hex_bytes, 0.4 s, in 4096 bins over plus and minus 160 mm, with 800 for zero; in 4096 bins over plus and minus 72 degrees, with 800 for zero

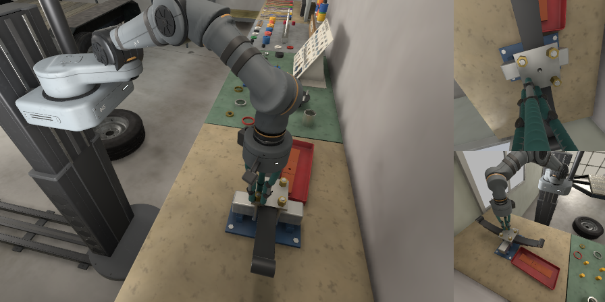R 90 511 384, 0 100 0, 96 0 27, 19. Base. Camera 669, 1 68 73, 100 -2 0

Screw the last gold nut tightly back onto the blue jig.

8038007FB801801860EF7800800800
